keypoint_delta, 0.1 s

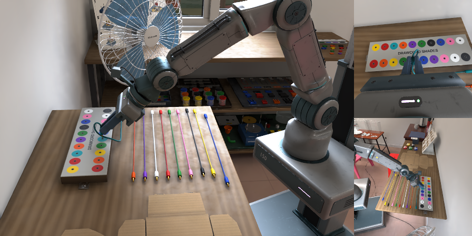R -188 484 776, -70 71 -6, -10 -1 100, 9. Camera 545, 1 50 87, 100 -2 0

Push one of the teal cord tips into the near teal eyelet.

R500504500499500509501500491
